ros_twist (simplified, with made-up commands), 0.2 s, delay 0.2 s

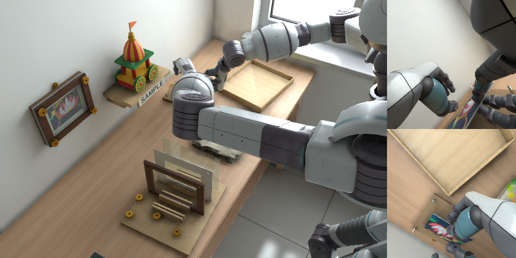R 811 -338 69, 90 12 -42, -43 0 -90, 0, tips 22 47 152, 34 65 154, 9 65 155. L 890 -303 95, 48 -31 -82, -68 45 -57, 24, tips 21 -36 153, 30 -80 155, 6 -80 155. Base. Camera 115 820 1112, 38 -60 -71, -85 -53 -1

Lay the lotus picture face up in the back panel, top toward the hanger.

right_twist: {linear: {x: -0.004, y: -0.001, z: -0.005}, angular: {x: 0.00, y: 0.00, z: 0.00}}
right_gripper: {position: 0.000}
right_thumb: {thumb_x: 0.000, thumb_y: 0.000, thumb_z: 0.000}
right_index: {index_x: 0.000, index_y: 0.000, index_z: 0.000}
right_middle: {middle_x: 0.000, middle_y: 0.000, middle_z: 0.000}
left_twist: {linear: {x: -0.002, y: -0.001, z: -0.001}, angular: {x: 0.00, y: 0.00, z: 0.00}}
left_gripper: {position: 0.024}
left_thumb: {thumb_x: 0.000, thumb_y: 0.000, thumb_z: 0.000}
left_index: {index_x: 0.000, index_y: 0.000, index_z: 0.000}
left_middle: {middle_x: 0.000, middle_y: 0.000, middle_z: 0.000}
cmd_vel: {linear: {x: 0.000, y: 0.000}, angular: {z: 0.00}}
